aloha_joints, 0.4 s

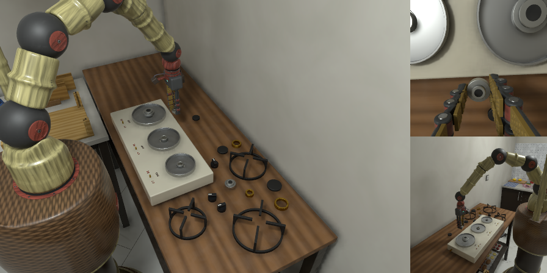R joints -44 37 31 75 0 37 33, 499 453 134, 0 0 -100, -19 98 0, 32. Torso joints 410. Base. Camera 310 -748 1008, 20 73 -66, 96 -27 -1
[-0.767, 0.639, 0.542, 1.301, 0.002, 0.648, 0.575, 0.24, 0.410, 0.000, 0.000, 0.000]

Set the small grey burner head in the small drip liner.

[-0.664, 0.481, 0.629, 1.492, -0.006, 0.535, 0.479, 0.15, 0.410, 0.000, 0.000, 0.000]
